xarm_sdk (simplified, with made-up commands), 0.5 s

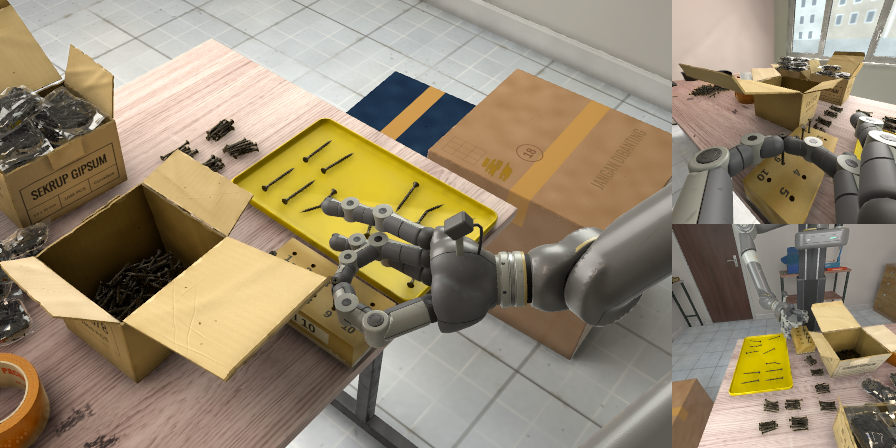R 519 -54 837, 65 74 -18, 75 -66 -1, 0, tips 0 -12 158, 30 95 176, 0 8 161, -30 95 176. Camera 107 292 1487, 54 -44 -72, -61 -79 4
arm.set_servo_cartesian([519.1, -53.7, 836.5, -176.1, -79.8, 44.6])
arm.set_gripper_position(0)
arm.move_thumb(0.0, -12.3, 157.6)
arm.move_index(30.3, 95.1, 176.4)
arm.move_middle(0.0, 7.7, 160.7)
arm.move_ring(-30.3, 94.9, 176.0)

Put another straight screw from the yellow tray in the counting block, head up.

arm.set_servo_cartesian([519.3, -55.0, 813.2, -176.1, -79.8, 44.6])
arm.move_thumb(0.0, -8.3, 154.6)
arm.move_index(30.3, 95.4, 175.8)
arm.move_middle(0.0, 3.6, 159.2)
arm.move_ring(-30.3, 94.8, 176.1)
